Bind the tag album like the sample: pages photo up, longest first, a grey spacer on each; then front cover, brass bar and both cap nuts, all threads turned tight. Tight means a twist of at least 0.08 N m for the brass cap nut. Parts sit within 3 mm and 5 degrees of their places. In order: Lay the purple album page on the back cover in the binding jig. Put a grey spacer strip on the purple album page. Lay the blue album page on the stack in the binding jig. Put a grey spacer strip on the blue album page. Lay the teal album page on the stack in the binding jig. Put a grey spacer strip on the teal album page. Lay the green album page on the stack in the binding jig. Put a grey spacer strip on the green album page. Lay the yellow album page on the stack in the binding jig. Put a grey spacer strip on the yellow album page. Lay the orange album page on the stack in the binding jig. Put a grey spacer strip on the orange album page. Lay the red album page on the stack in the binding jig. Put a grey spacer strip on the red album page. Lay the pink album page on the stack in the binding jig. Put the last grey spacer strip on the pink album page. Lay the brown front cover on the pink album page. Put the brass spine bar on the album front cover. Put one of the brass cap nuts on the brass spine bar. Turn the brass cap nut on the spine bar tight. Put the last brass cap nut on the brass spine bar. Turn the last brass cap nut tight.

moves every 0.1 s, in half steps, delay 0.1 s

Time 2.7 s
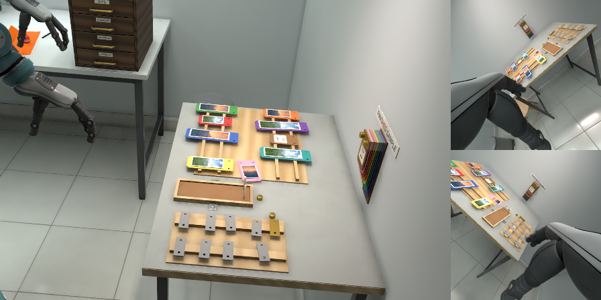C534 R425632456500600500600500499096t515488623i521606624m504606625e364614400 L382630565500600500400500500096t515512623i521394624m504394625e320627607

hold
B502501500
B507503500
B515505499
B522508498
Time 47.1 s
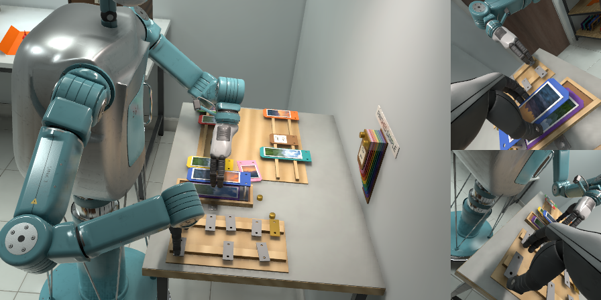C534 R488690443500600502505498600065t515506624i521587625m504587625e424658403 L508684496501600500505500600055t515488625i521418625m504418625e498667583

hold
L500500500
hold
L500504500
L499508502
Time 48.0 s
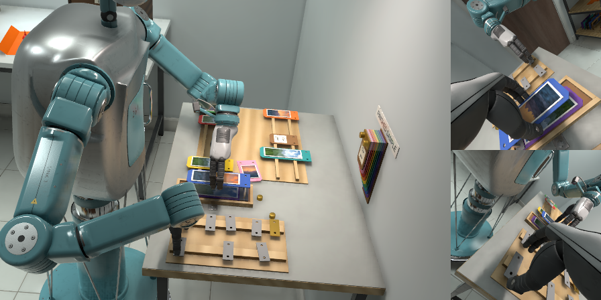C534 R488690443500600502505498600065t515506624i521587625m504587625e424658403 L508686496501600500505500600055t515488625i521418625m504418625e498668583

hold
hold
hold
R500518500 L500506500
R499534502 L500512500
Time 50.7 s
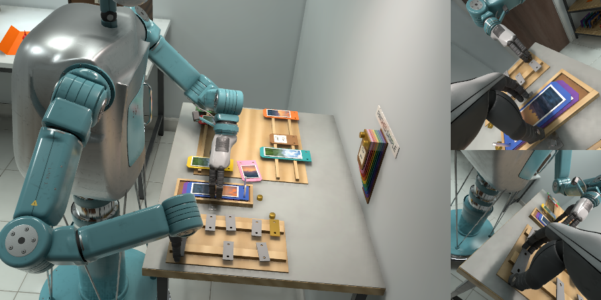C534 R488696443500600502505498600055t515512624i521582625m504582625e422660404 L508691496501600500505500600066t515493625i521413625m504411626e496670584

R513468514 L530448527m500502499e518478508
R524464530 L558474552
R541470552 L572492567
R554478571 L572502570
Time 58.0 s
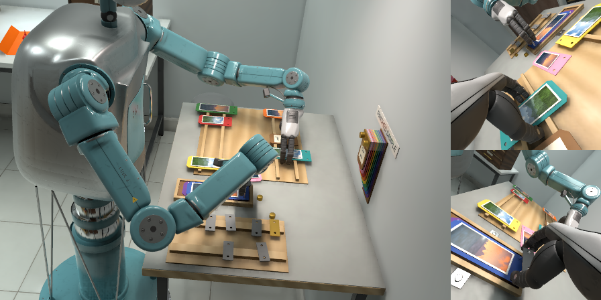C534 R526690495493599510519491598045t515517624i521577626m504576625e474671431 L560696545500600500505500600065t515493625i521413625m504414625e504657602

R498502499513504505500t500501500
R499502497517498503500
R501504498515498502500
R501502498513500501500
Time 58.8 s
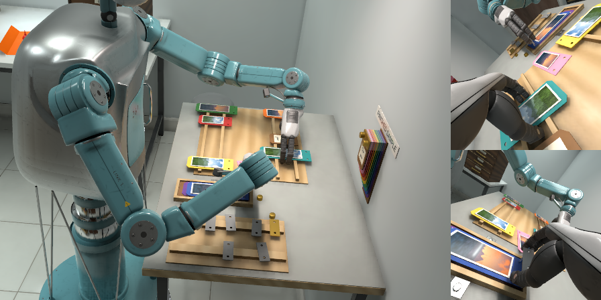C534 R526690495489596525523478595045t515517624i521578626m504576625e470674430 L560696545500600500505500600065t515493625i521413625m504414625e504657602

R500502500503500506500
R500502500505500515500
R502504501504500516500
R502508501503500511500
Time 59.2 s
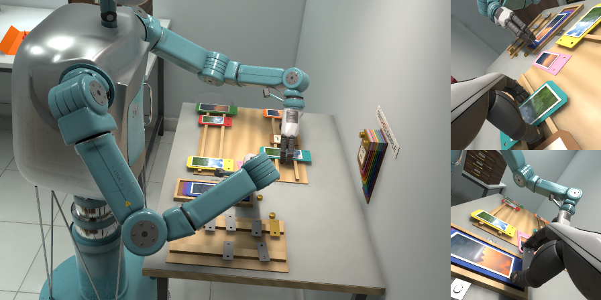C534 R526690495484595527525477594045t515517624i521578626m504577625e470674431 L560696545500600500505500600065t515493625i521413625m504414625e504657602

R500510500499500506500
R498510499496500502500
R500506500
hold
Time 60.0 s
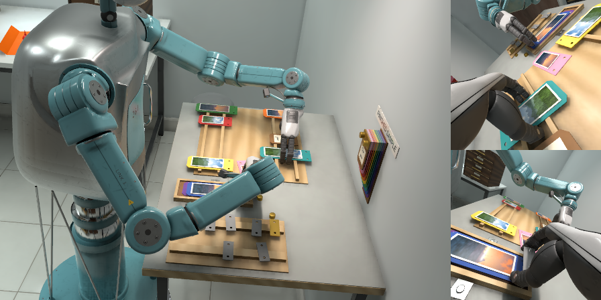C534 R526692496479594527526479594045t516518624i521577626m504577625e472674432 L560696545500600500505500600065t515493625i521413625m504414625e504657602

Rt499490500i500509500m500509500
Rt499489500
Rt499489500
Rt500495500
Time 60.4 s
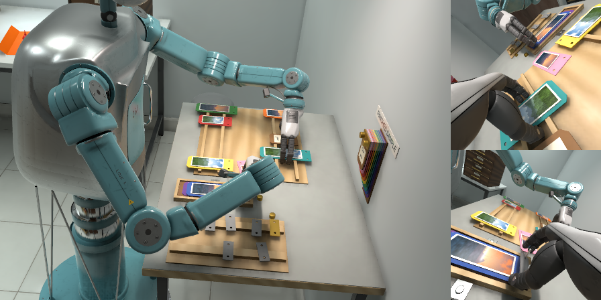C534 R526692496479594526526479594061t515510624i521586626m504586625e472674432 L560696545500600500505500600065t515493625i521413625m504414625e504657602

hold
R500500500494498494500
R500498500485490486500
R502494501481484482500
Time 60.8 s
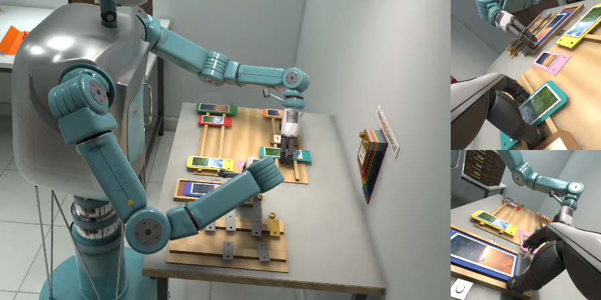C534 R526692496480595525525481595065t515506624i521587625m504587625e472674432 L560696545500600500505500600065t515493625i521413625m504414625e504657602

R503490502479484481500t500501500
R502490504478484478500
R501494503478482478500
R501496503484486484500
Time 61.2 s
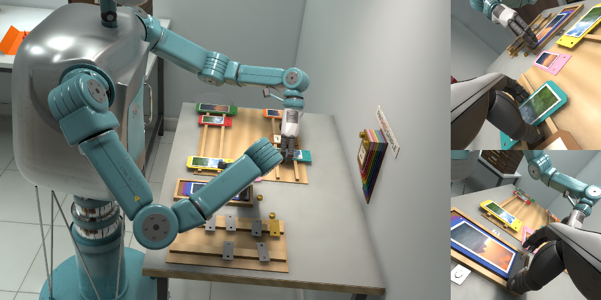C534 R527691495493599508512493599066t515506624i521587625m504587625e476670432 L560696545500600500505500600065t515493625i521413625m504414625e504657602

hold
hold
R500500500500500500500
hold
R500490500
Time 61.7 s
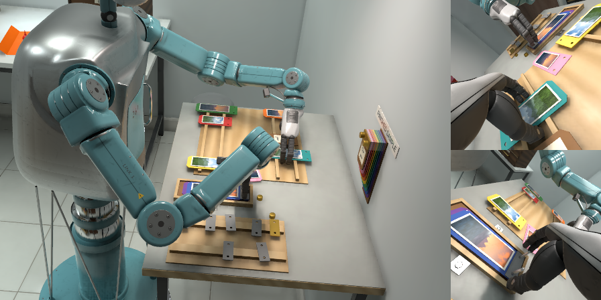C534 R527690495500600500505500600066t515506624i521587625m504587625e477669432 L560696545500600500505500600065t515493625i521413625m504414625e504657602

R500474500
R498458492 L499500502t500495500i500506500m500505500
R495450476
R489460452 Lm500505500
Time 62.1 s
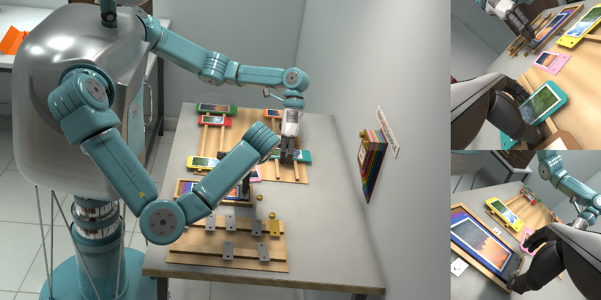C534 R527685495500600500505500600066t515506624i521587625m504587625e479667431 L560696545500600500505500600063t515493625i521414625m504415625e504657602

R483480423 Lt500496500i500503500m500503500
R479500402 Lt500498500i500502500m501500500
R477510396 Lt501497500
R478516399500500500500 Lt501496500i500503500m500501500
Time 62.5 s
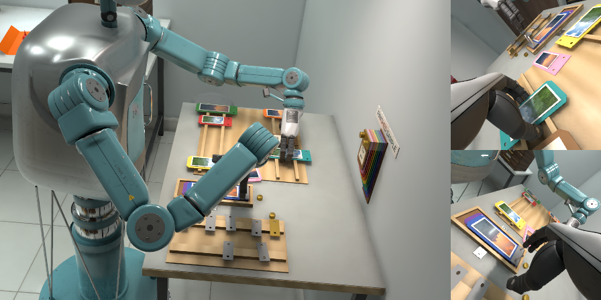C534 R524680480500600500505500600066t515506624i521587625m504587625e473664421 L560696545500600500505500600056t515489625i521419625m504419625e504657603

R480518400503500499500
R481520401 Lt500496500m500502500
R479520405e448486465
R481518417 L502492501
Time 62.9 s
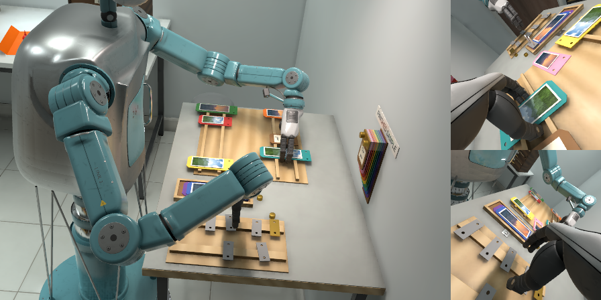C534 R519684458500600502505498600066t515506624i521587625m504587625e460661410 L560696545500600500505500600055t515489625i521419625m504419625e504657603

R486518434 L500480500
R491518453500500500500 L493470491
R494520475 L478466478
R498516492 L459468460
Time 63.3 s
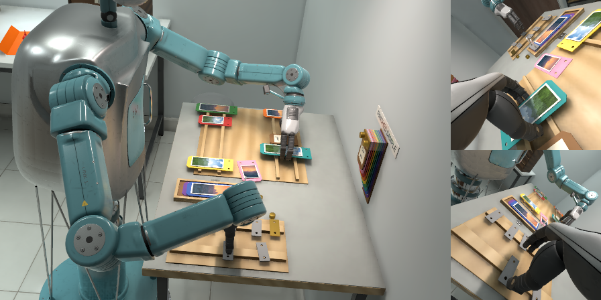C534 R516688443500600502505498600066t515506624i521587625m504587625e452658405 L559693544500600500505500600055t515489625i521419625m504419625e504656603

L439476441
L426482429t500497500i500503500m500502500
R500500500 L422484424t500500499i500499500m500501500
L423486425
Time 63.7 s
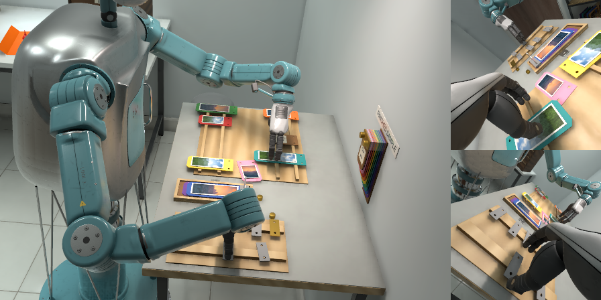C534 R516690442500600502505498600066t515506624i521587625m504587625e451659405 L548687533500600501505499600049t515485625i521422625m504420625e502660602

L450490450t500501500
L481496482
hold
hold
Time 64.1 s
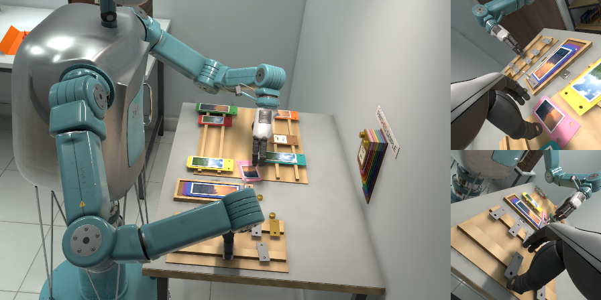C534 R516690442500600502505498600066t515506624i521587625m504587625e451659405 L537685522500600501505499600050t515486624i521421625m504421625e501662598

L513500510t500503500i500497500m500497500
L529502522t500507500i500493500m500492500
L545502533t500507500
L556502542
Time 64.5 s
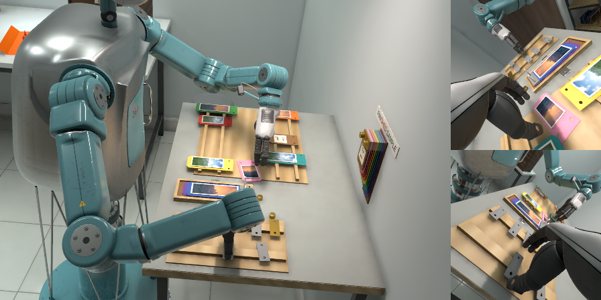C534 R516690442500600502505498600066t515506624i521587625m504587625e451659405 L539685524500600500505500600056t515488624i521418625m504418625e502662599

L566502550
L569506552
L559510546
L543514534
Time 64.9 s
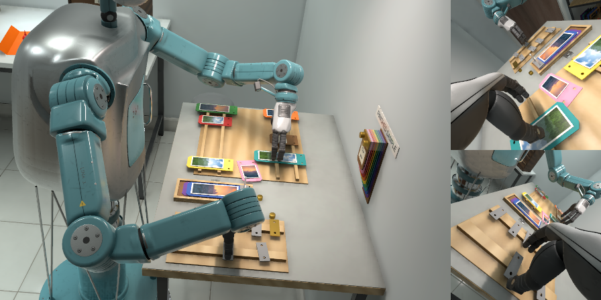C534 R516690442500600502505498600066t515506624i521587625m504587625e451659405 L553686534499600500505500600064t515493624i521414625m504413625e504657600

L524516519
L510518506
L503512502
hold
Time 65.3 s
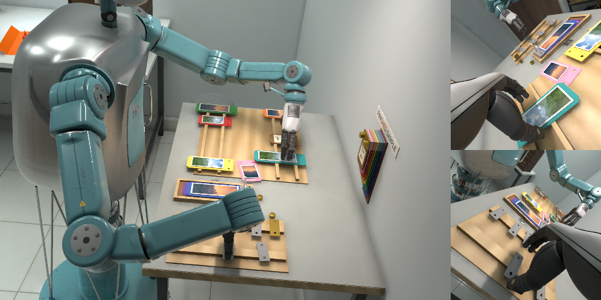C534 R516690442500600502505498600066t515506624i521587625m504587625e451659405 L559689539499600500505500600064t515493624i521414625m504413625e505655600

hold
L499518497498500499500
L499534497
L498534499
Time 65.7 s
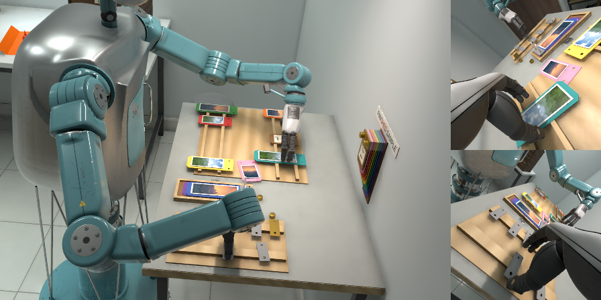C534 R516690442500600502505498600066t515506624i521587625m504587625e451659405 L559691539500600500505500600064t515493624i521414625m504413625e505656600

L500522500
hold
L500504500
hold
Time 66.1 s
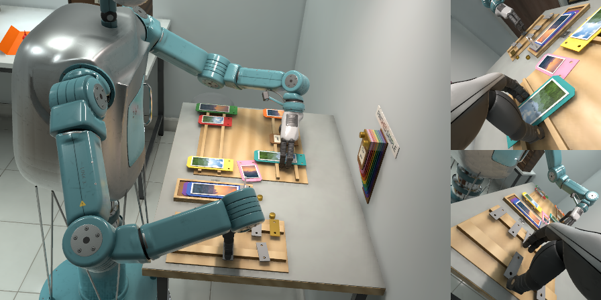C534 R516690442500600502505498600066t515506624i521587625m504587625e451659405 L559696539500600499505500600064t515493624i521414625m504413625e504658599

L500500500t500494500i500505500m500505500
hold
Li500505500m500505500
Lt500499500i500501500m499500500
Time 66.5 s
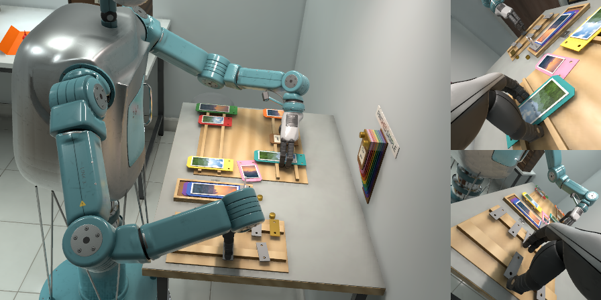C534 R516690442500600502505498600066t515506624i521587625m504587625e451659405 L559696539500600500505500600057t515489624i521417625m504416625e504658599

Lt500497500i500502500m500501500
hold
Lt500496500i500503500
hold
Lt500496500
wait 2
L500494500
L500488500
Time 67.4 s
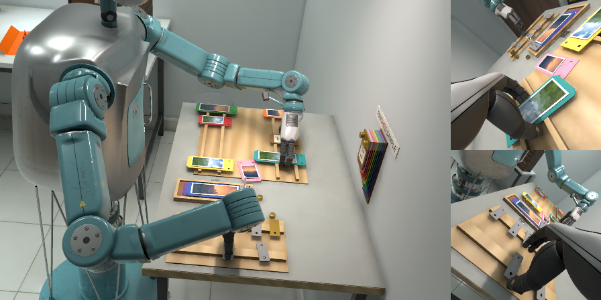C534 R516690442500600502505498600066t515506624i521587625m504587625e451659405 L559696539500600500505500600055t515488625i521418625m504417625e504658599

L500480500
L500478500
L500486500
L500494500
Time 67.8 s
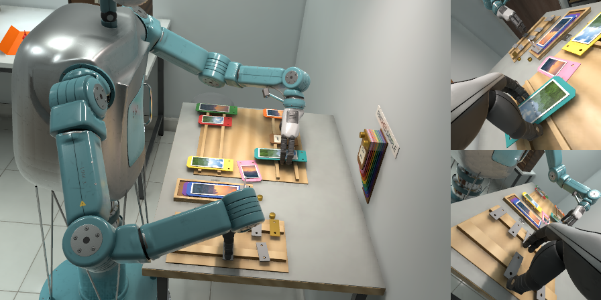C534 R516690442500600502505498600066t515506624i521587625m504587625e451659405 L559693539500600500505500600055t515488625i521418625m504417625e505657600

hold
hold
L497490498
L492482493
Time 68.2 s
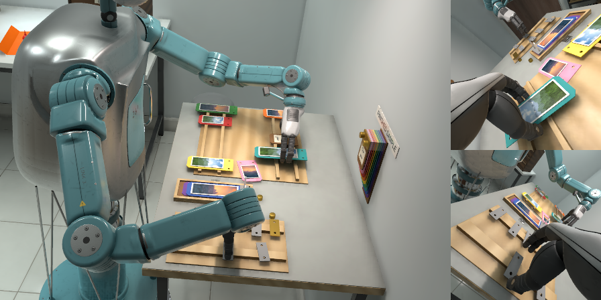C534 R516690442500600502505498600066t515506624i521587625m504587625e451659405 L559692539500600500505500600055t515488625i521418625m504417625e505657600

L482480480
L465484465
L448486451501500503500
L439486441
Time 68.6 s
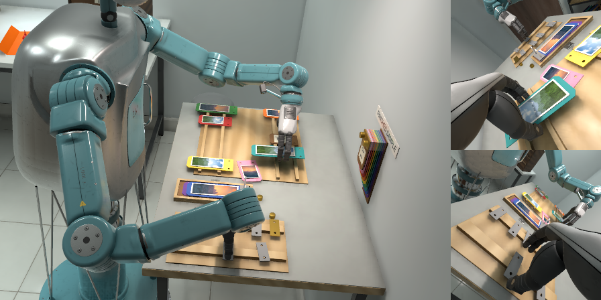C534 R516690442500600502505498600066t515506624i521587625m504587625e451659405 L555688535500600500505500600055t515488625i521418625m504417625e504657600

L433486436
L432484437499500502500t501496500
L432486437
L433486436501498503500
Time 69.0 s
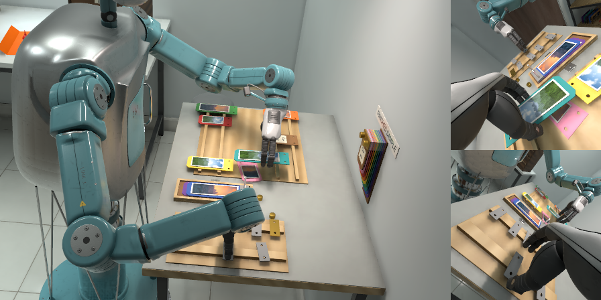C534 R516690442500600502505498600066t515506624i521587625m504587625e451659405 L541685522499600500505500600055t515488625i521418625m504417625e503661596

L433488436501498503500
L433490436
L434494438498500503500
L438498443
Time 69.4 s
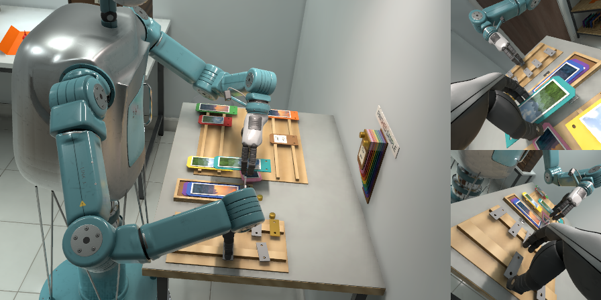C534 R516690442500600502505498600066t515506624i521587625m504587625e451659405 L526683508498600500504500600055t515488625i521418625m504417625e501664589

L449500452501500503500
L461502463
L476508477
L490512489
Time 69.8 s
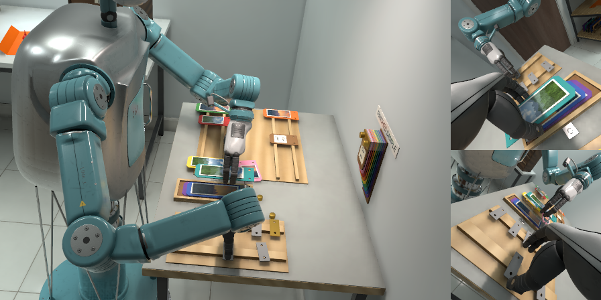C534 R516690442500600502505498600066t515506624i521587625m504587625e451659405 L515682497496600500504500600055t515488625i521418625m504417625e500665582

L497510498
L500504500
hold
hold
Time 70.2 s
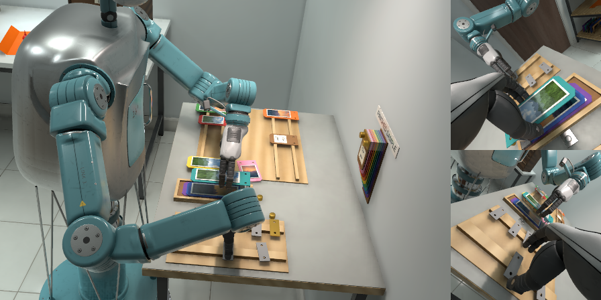C534 R516690442500600502505498600066t515506624i521587625m504587625e451659405 L514684496496600500504500600055t515488625i521418625m504417625e499666581

L500502500
L500506500
L500508500
L502508501
L502506501
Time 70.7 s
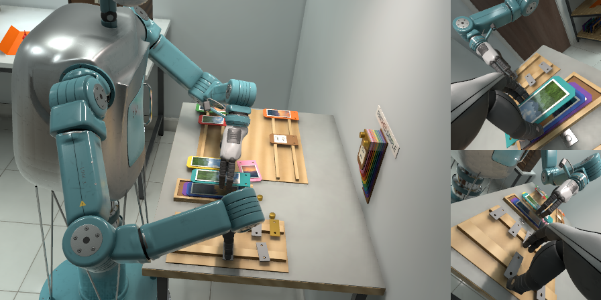C534 R516690442500600502505498600066t515506624i521587625m504587625e451659405 L514685496496600500504500600055t515488625i521418625m504417625e499667581

L500506500
hold
hold
hold
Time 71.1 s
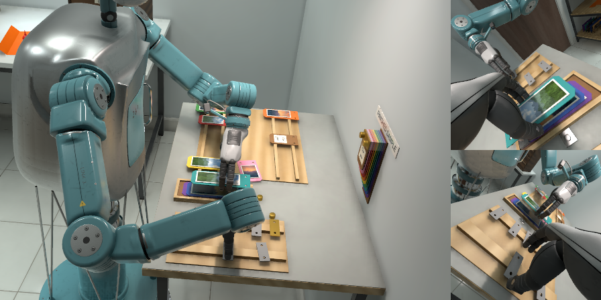C534 R516690442500600502505498600066t515506624i521587625m504587625e451659405 L514686496496600500504500600055t515488625i521418625m504417625e498667581

R500518500 L500506500
R500534500 L500512500
R499532502 L500520500
R499522502t500503500i500497500m500497500 L500522500
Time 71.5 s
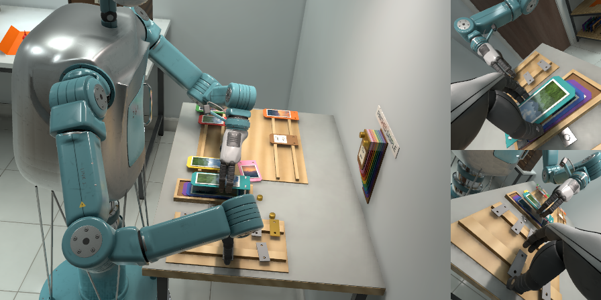C534 R516694442500600502505498600066t515506624i521587625m504587625e450660406 L514688496496600500504500600055t515488625i521418625m504417625e498668581

R500512500t500505500i500495500m500495500 L500522500
Rm500495500 L500522500
Rt500505500i500495500m500495500 L500520500
Rt500504500 L498516499t500497500i500502500
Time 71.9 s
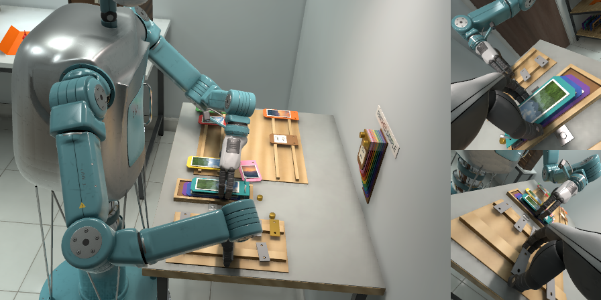C534 R516696442500600502505498600057t515510624i521582625m504582625e450661406 L514693496496600500504500600055t515488625i521418625m504417625e496670582

Rm500499500 Lt500499500i500501500
Ri500499500 Lt500501500i500499500m500499500
Rt500505500i500498500m500499500 Lt500501500i500498500m500498500
Lt500502500i500498500m500497500
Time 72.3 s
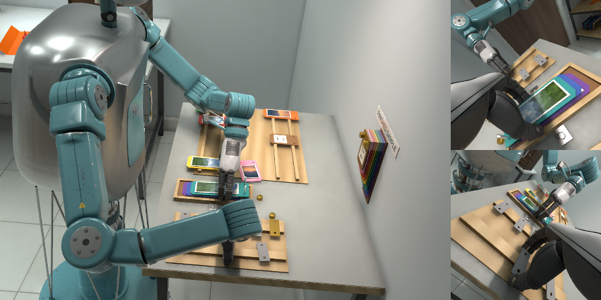C534 R516696442500600502505498600056t515511625i521581625m504581625e450661406 L514694496496600500504500600057t515489625i522418625m504418625e496670583

Lt500503500i500497500m500496501
Lt500504500i500497500m500495501
Lm500494501
hold
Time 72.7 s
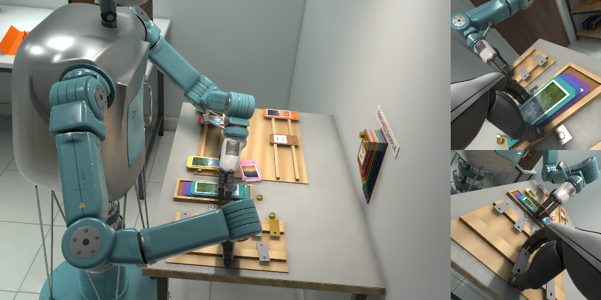C534 R516696442500600502505498600055t515511625i521581626m504582626e450661406 L514694496496600500504500600062t515492625i522414625m504416625e496670583

Lm500494500
hold
hold
hold
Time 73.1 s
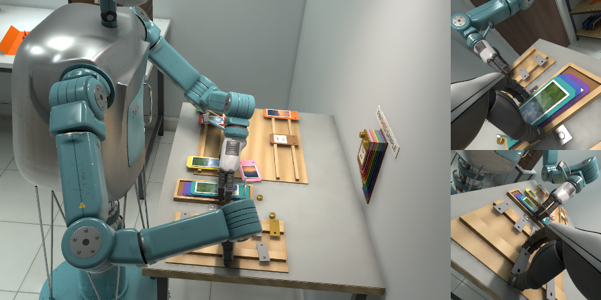C534 R516696442500600502505498600055t515511625i521581626m504582626e450661406 L514694496496600500504500600066t515493625i522414625m504411625e496670583

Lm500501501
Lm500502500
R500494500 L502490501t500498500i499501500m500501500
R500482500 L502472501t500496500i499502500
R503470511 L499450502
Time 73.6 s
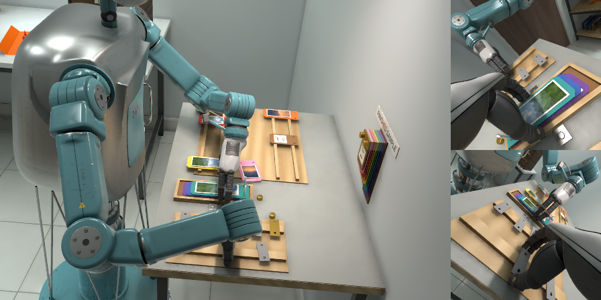C534 R516696442500600502505498600055t515511625i521581626m504582626e450661406 L514694496496600500504500600066t515493625i521414625m504411625e496670582

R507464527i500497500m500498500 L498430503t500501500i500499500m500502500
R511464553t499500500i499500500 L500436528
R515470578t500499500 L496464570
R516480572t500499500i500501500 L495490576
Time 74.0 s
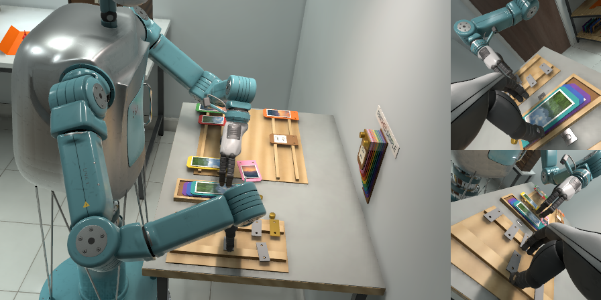C534 R517689448500600502505498600049t515515625i521579626m504580626e454660407 L514681498496600500504500600063t515492625i521414625m504412625e500666583

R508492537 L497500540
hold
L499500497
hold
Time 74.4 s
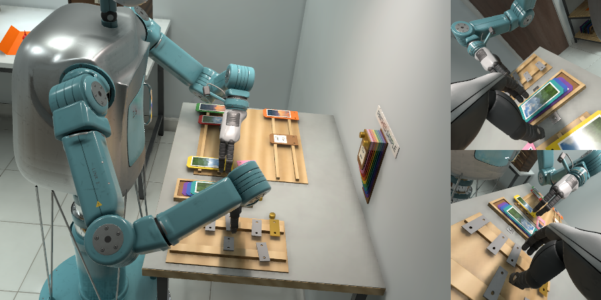C534 R519686457500600502505498600050t515514625i521579626m504579626e459662410 L513680508496600500504500600064t515493625i521414625m504413625e499667591

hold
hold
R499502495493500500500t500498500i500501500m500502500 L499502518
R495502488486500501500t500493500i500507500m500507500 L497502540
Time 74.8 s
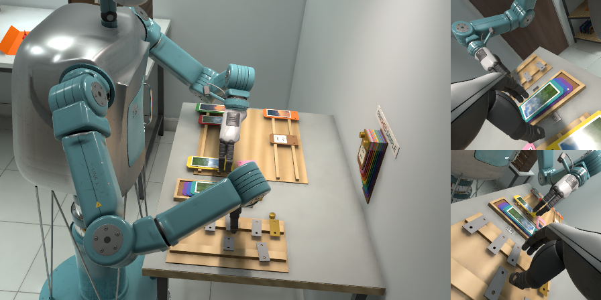C534 R519686457500600502505498600050t515514625i521579626m504579626e458662410 L513680508496600500504500600064t515493625i521414625m504413625e499667591

R492502482483498502500t500493500m500507500 L496504562
R489504475481498501500 L495506576501500498500
R491508476481498501500i500502500 L495508592
R492510482483498502500 L493508603500502500500
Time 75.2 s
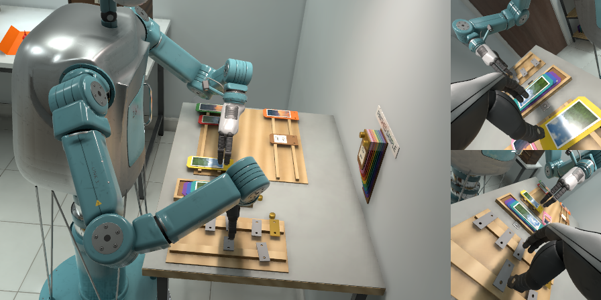C534 R517687453500600490504510599063t515508625i521586626m504586626e458660408 L512681520497600500504500600064t515493625i521414625m504413625e496668602

R496510491486500501500 L493508607500502500500
R498510496488500500500 L494508605
L494508605
L494508605501500498500
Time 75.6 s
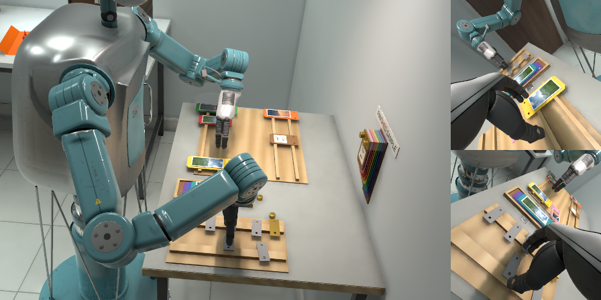C534 R516689450499598479504521598064t515507625i521586626m504586625e459659408 L511682543497600500504500600064t515493625i521414625m504413625e487667622

L493510607
L493508607e431468578
L494508605
L494508605
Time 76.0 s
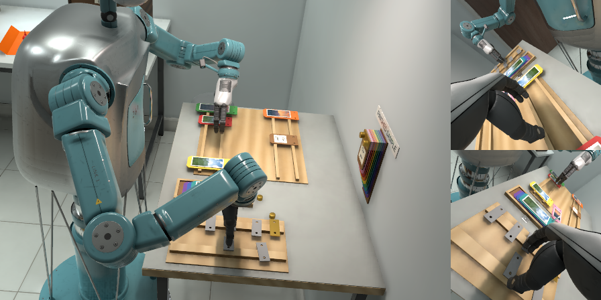C534 R516689450499598479503521598064t515507625i521586626m504586625e459659408 L509684566499600500504500600064t515493625i521414625m504413625e472661641

L494508605501502498500
L492508604
L493508603
L495508596e448436534
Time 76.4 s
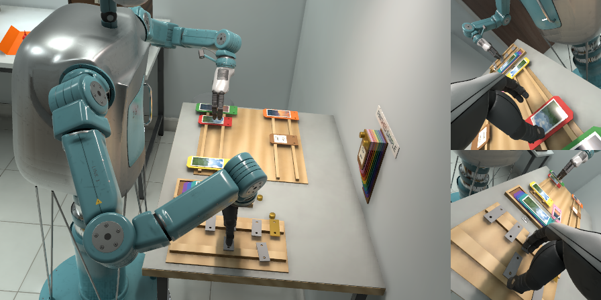C534 R516689450499598479503521598064t515507625i521586626m504586625e459659408 L508686589499600500505500600064t515493625i521414625m504413625e457649655

L495508580e460454521
L496510562e468478511
L496514539501500498500e480496502
L499518518
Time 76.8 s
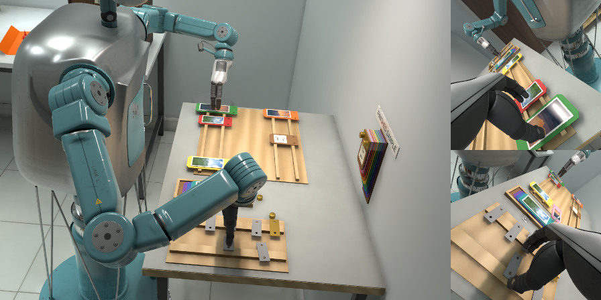C534 R516689450499598479503521598064t515507625i521586626m504586625e459659408 L507687606500600499505501600064t515493625i521414625m504413625e448639660

L499512506
hold
hold
hold
